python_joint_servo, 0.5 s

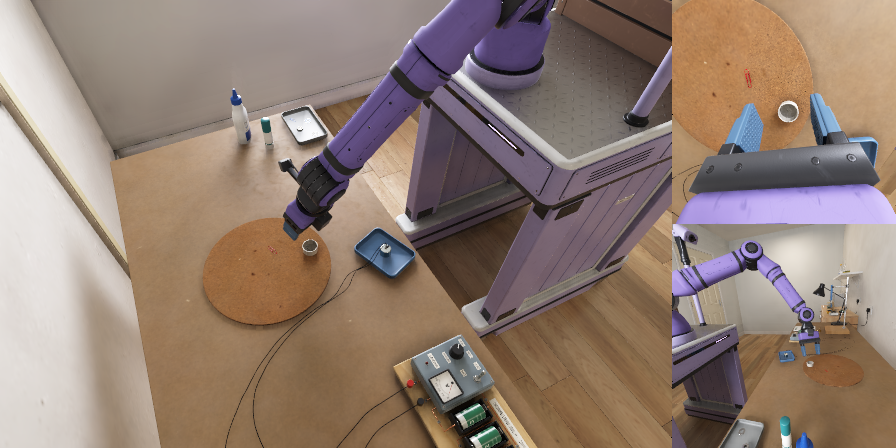R joints -42 64 -31 94 12 28 84, 869 96 89, 16 -35 -92, -92 -38 -1, 60. Camera 1041 682 810, -25 -59 -77, -91 42 -2
arm.servo_j([-0.738, 1.110, -0.548, 1.635, 0.201, 0.487, 1.469])
arm.gripper.move(0.060)

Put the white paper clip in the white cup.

arm.servo_j([-0.469, 0.949, -0.281, 1.648, 0.287, 0.567, 1.240])
